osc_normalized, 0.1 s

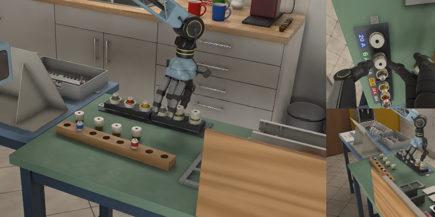R 876 -126 78, -7 1 -100, -99 7 7, 38, tips 0 -32 176, 30 96 175, 0 30 178, -30 96 175. Camera -410 -792 742, 79 45 -43, 51 -86 5

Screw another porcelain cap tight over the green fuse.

[-0.001, -0.003, 0.005, 0.000, 0.000, 0.110, 0.48, 0.000, 0.000, 0.000, 0.000, 0.039, -0.024, 0.000, 0.000, 0.000, 0.000, 0.042, -0.024]
